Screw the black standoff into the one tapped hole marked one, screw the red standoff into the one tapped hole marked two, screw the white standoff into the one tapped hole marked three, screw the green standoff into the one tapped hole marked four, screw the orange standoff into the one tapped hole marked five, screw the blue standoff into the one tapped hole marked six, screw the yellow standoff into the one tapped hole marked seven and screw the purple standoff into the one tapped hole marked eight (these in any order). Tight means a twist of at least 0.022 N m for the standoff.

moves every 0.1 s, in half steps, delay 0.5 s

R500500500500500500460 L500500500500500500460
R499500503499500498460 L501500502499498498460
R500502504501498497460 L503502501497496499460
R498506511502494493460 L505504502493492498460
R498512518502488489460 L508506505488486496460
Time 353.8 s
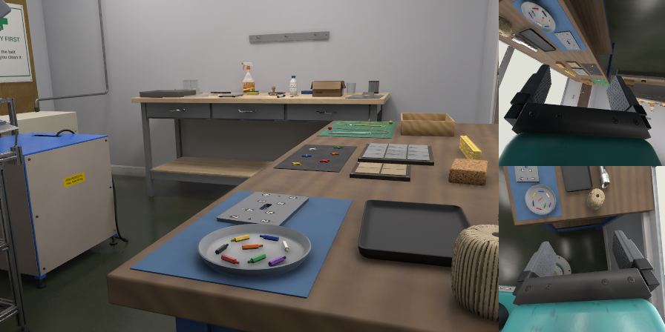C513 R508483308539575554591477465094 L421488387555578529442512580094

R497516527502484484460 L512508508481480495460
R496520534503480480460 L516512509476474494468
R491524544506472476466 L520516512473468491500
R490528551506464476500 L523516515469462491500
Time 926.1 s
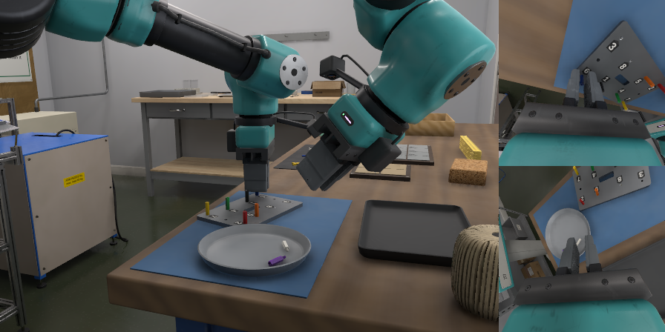C513 R517537381439573530565524572014 L500553433500600500494500400012

L500500500500394500500
L500500500500396500500
L500498500500396500500
L500500500500396500500
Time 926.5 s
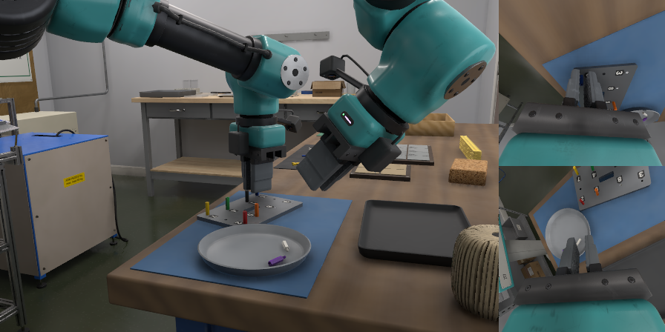C513 R517537381439573530565524572014 L500552433500600500559500419012

L500500500502396499500
L500500500502396499500
L500500500500394500500
L500500500500396500500
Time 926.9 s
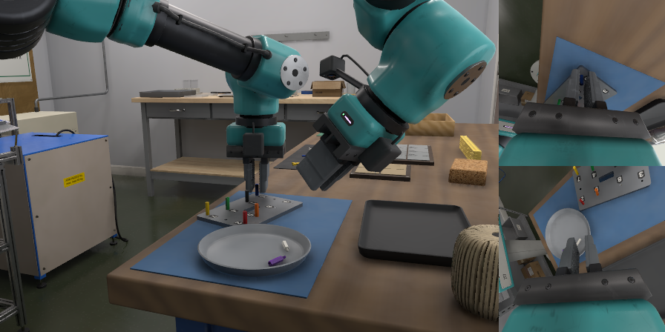C513 R517537381439573530565524572014 L500552433500600500600500496012

L500500500500394500500
L500500500502394499500
L500502500502414499500
L500500500500440500497
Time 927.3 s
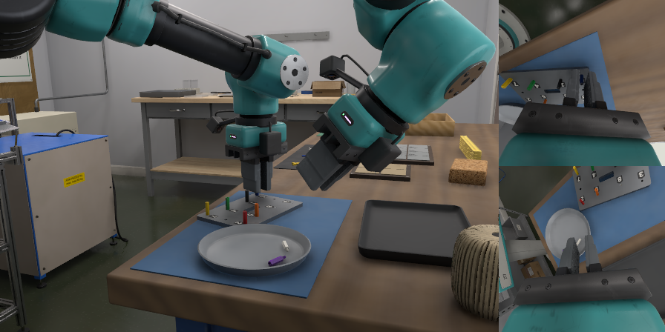C513 R517537381439573530565524572014 L500552433500600501579500561012

L500500500500478500497
L500500500500520500497
L500498500500558500500
L500498500500588500500
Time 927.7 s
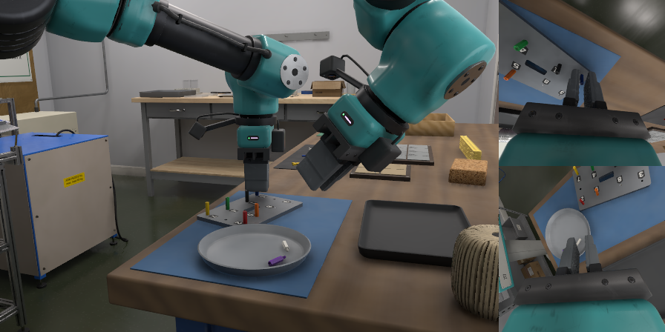C513 R517537381439573530565524572014 L500553433500600500501500600012

L500500500500602500500
L500500500498606501497
L500500500498604501500
L500500500500606500500
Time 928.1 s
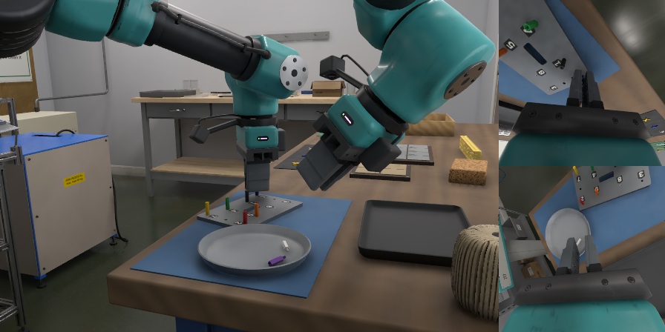C513 R517537381439573530565524572014 L500553433500600501483500599005

L500498500500604500504
L500498500500602500500
L500500500500604500500
L500500500500604500500
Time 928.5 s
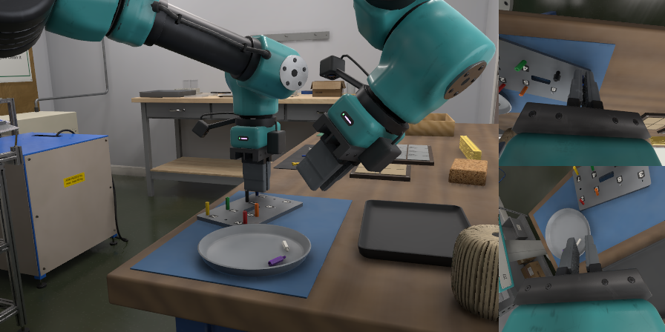C513 R517537381439573530565524572014 L500553433500600500552500585004

L500500500500606500500
L500498500500604500500
L500498500498604501500
L500500500498606501500
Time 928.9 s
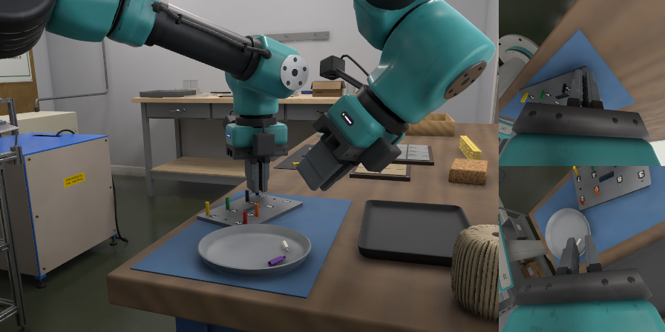C513 R517537381439573530565524572014 L500553433500600500595500531004

L500500500500606500500
L500500500500606500500
L500500500500606500500
L500500500500604500500
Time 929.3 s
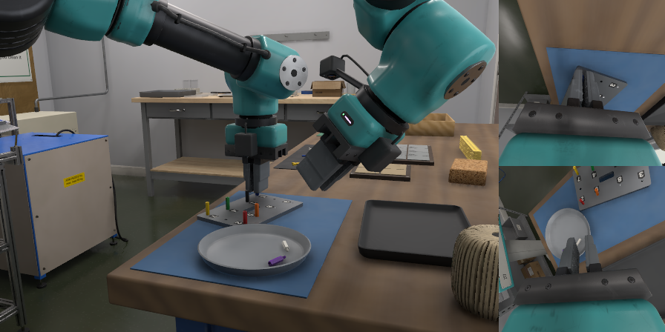C513 R517537381439573530565524572014 L500553433500600501584500446004

L500498500500606500500
L500498500500604500500
L500500500500604500500
L500500500500606500500
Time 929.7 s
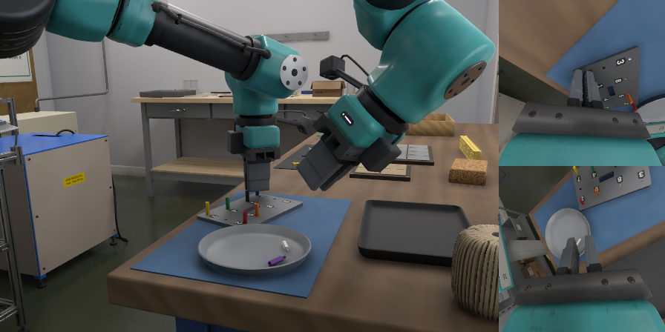C513 R517537381439573530565524572014 L500553433500600500519500402004

L500500500500604500500
L500498500500604500500
L500498500500604500500
L500500500500604500500
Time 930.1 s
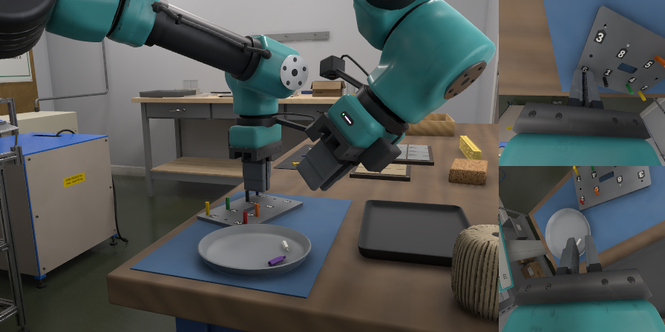C513 R517537381439573530565524572014 L500553433500600500452500412004

L500500500500604500500
L500500500500592500500
L500500500500570500500
L500498500498546501500
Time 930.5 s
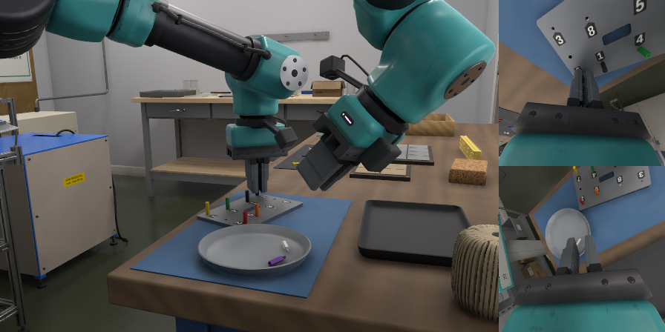C513 R517537381439573530565524572014 L500553433500600500401500483004

hold
L500500500500504500500
hold
hold
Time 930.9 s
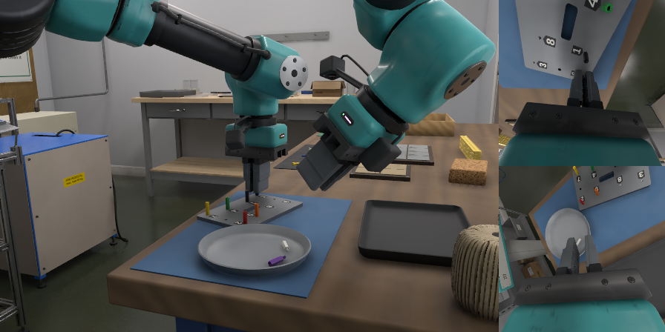C513 R517537381439573530565524572014 L500553433500600501417500555004

L500500500500480500510
L500500500500456500508
L500500500500430500500
L500500500500408500500
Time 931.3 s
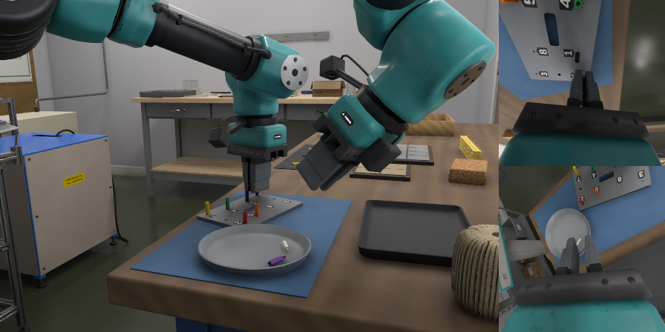C513 R517537381439573530565524572014 L500553433500600500430500571004

L500500500500398500500
L500500500500394500500
L500500500501396502500
L500500500501398502500
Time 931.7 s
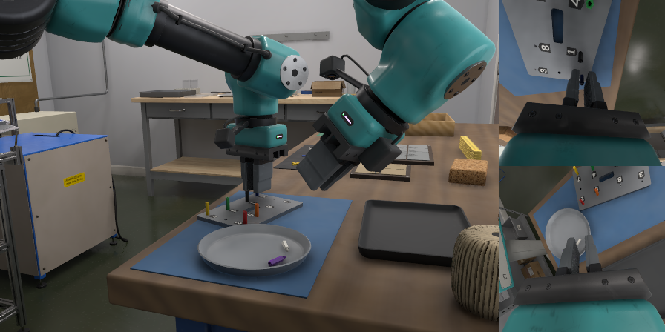C513 R517537381439573530565524572014 L500553433500600500419500559013

L500500500502394499500
L500500500502394499500
L500500500500394500500
L500500500500396500500
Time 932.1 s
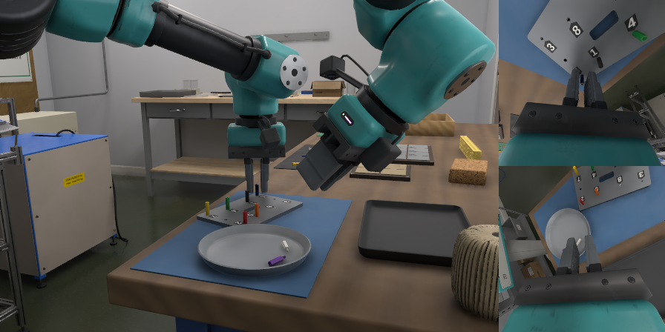C513 R517537381439573530565524572014 L500553433500600500401500488012

L500500500500396500500
L500500500500396500500
L500500500500394500500
L500500500500394500500
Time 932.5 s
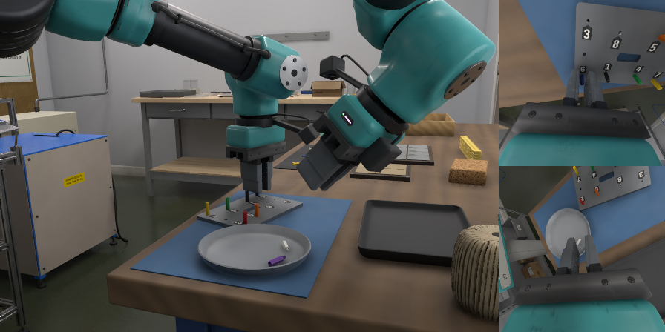C513 R517537381439573530565524572014 L500553433500600501438501421012

L500500500500396500500
L500500500500394500500
L500500500500396500500
L500500500502396499500
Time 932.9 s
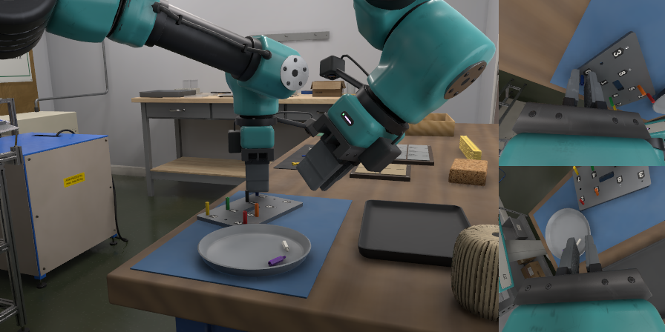C513 R517537381439573530565524572014 L500553433500600500503500400012

L500500500502396499500
L500500500500396500500
L500500500500396500500
L500500500500396500500
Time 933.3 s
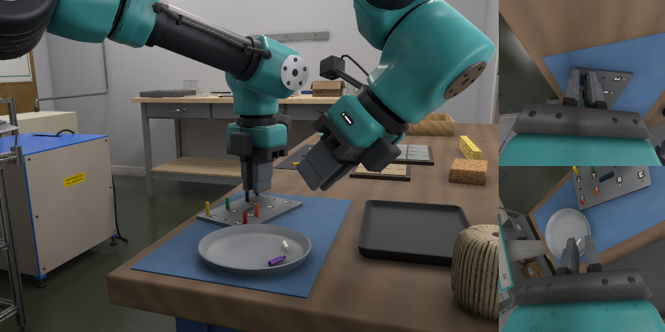C513 R517537381439573530565524572014 L500553433500600500574500433012

L500500500500396500500
L500500500500396500500
L500500500502394499500
L500500500502396499500
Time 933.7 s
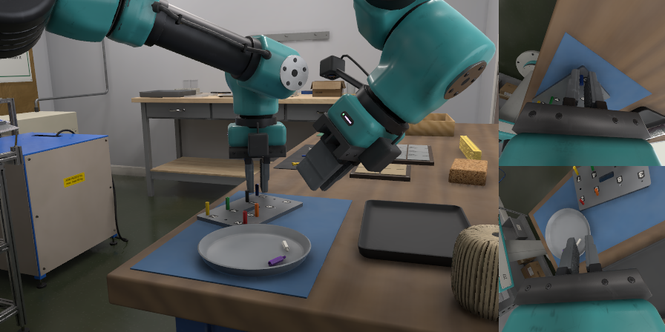C513 R517537381439573530565524572014 L500553433500600500599500516012

L499500498500398500500
L500500500500412500500
L500500500500438500496
L500500500500478500500
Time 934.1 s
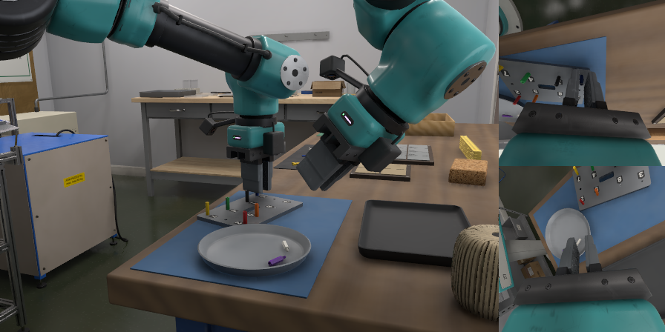C513 R517537381439573530565524572014 L500553433500600500557500582012

L500500500500520500497
L500500500500558500500
L500500500500588500500
L500500500500602500497
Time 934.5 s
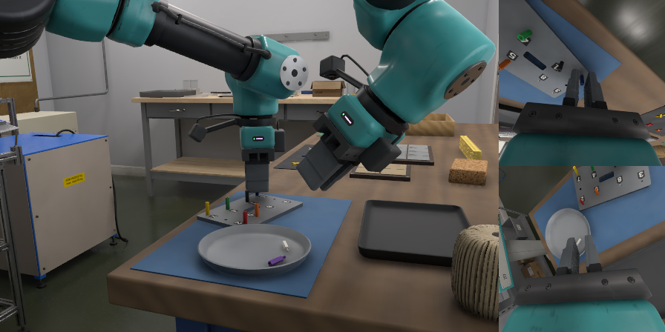C513 R517537381439573530565524572014 L500553433500600500487500599012

L500500500500606500500
L500500500498604501500
L500500500498606501504
L500500500500606500500
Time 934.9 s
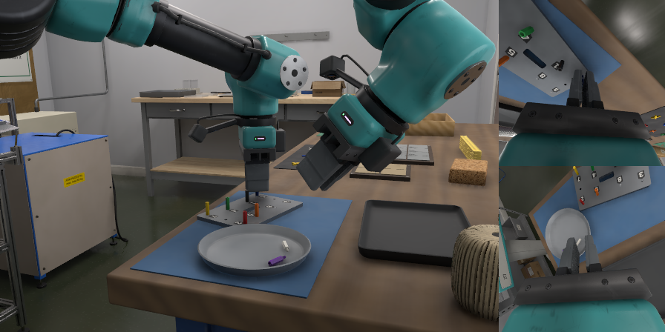C513 R517537381439573530565524572014 L500553433500600500496500600005

L500500500500604500500
L500500500500606500500
L500500500500606500500
L500500500500604500500
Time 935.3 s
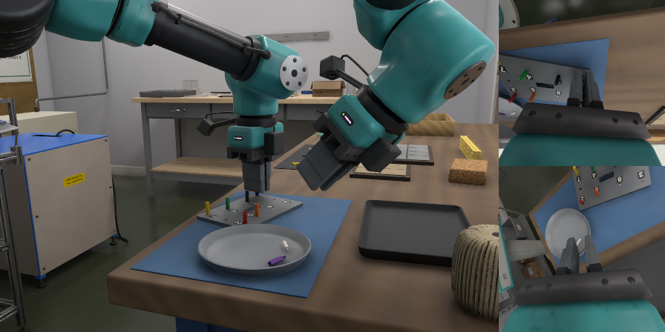C513 R517537381439573530565524572014 L500553433500600500568500574005

L500500500498604501500
L500500500498606501500
L500500500500602500500
L500500500500606500500
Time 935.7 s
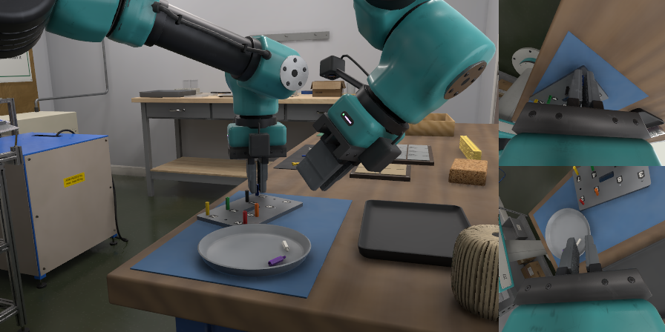C513 R517537381439573530565524572014 L500553433500600501600500502005

L500500500500606500500
L500500500500606500500
L500500500500604500500
L500500500500604500500
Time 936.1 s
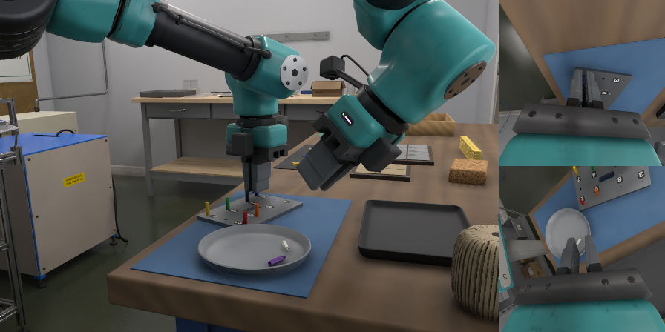C513 R517537381439573530565524572014 L500553433500600500578500438005

L500500500500606500500
L500500500500604500500
L500500500500606500500
L500500500500604500500
